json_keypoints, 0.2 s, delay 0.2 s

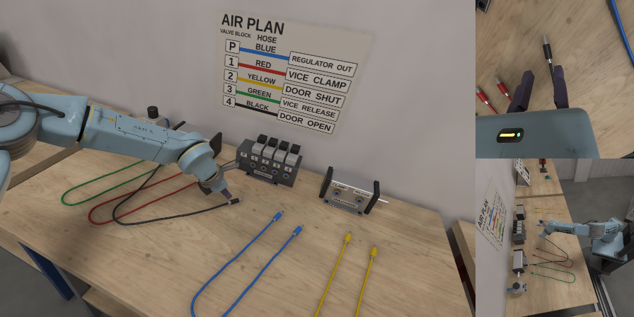R 655 196 68, 49 -14 -86, -27 -96 1, 34. Base. Camera 325 -167 571, 56 57 -60, 75 -65 8
{"arm": {"points": [596.1, 213.4, 171.4, 661.7, 222.5, 67.7, 647.3, 170.1, 68.3]}, "base": [0.0, 0.0, 0.000]}

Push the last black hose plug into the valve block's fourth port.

{"arm": {"points": [612.0, 212.5, 148.3, 676.8, 218.5, 44.6, 664.0, 172.3, 45.1]}, "base": [0.1, -0.2, 0.000]}
